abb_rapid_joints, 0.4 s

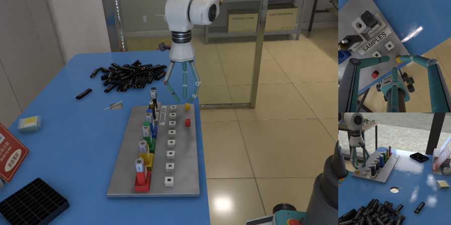R joints 103 61 -109 132 82 -77 -142, 479 -233 65, 0 1 -100, -84 -54 0, 29, tips 0 -21 199, 18 11 199, -18 10 199. Torso joints 247. Base. Camera 338 584 538, 20 -82 -54, -98 -20 -6
MoveAbsJ [102.8,61.4,-109.5,131.9,81.6,-77.1,-142.0], vmax, fine, tool0;
g_MoveTo 29.1;
Set_thumb [0.0,-21.2,199.2];
Set_index [18.5,10.6,199.0];
Set_middle [-17.6,10.3,199.4];
Set_torso [246.6];
Set_base [0.0,0.0,0.0];

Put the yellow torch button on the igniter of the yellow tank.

MoveAbsJ [101.2,63.4,-110.6,132.7,79.0,-76.5,-142.5], vmax, fine, tool0;
g_MoveTo 28.8;
Set_thumb [0.0,-20.8,199.2];
Set_index [18.1,10.2,198.9];
Set_middle [-17.3,9.7,199.3];
Set_base [0.1,-0.1,0.0];
